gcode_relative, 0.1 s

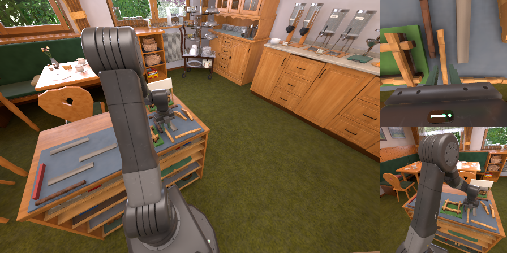R 472 -229 819, 0 0 -100, -2 -100 0, 26. Base. Camera -100 -44 1402, 61 -38 -70, -53 -85 0

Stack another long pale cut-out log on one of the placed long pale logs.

G91 G1 X-0.1 Y0.0 Z-7.7
